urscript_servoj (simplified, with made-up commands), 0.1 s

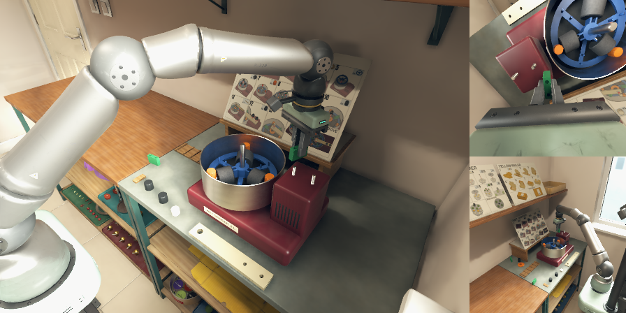R joints 27 43 -5 57 4 80 -10, 601 -326 1093, 0 0 -100, 37 93 0, 13. Torso joints 537. Base. Camera 64 -556 1494, 62 50 -60, 63 -78 0
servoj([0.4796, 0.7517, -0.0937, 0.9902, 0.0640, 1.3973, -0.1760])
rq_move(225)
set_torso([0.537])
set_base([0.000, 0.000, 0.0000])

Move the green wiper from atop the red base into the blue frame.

servoj([0.3945, 0.7053, -0.0965, 1.0574, 0.0664, 1.3851, -0.0598])
rq_move(255)
